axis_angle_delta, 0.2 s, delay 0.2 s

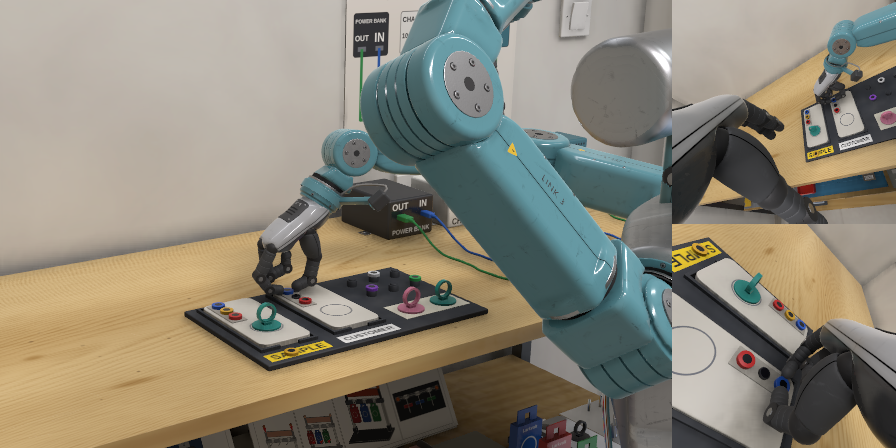R 684 0 864, 1 1 -100, 49 87 1, 5, tips 17 33 106, 18 61 107, 6 45 63. L 393 115 1167, 0 0 -100, -100 0 0, 96, tips 15 12 123, 21 -106 124, 4 -106 125. Base. Camera -90 1168 1373, 49 -83 -28, -86 -52 2

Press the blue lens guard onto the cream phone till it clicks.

right position: 0.0 0.0 0.2; rotation: -0.69 0.62 0.37 0.5; gripper: 1.0; thumb: 0.0 -0.3 0.0; index: 0.0 0.3 0.0; middle: 0.0 0.0 0.0
left position: 0.1 0.0 0.0
base: 0.0 0.0 0.0
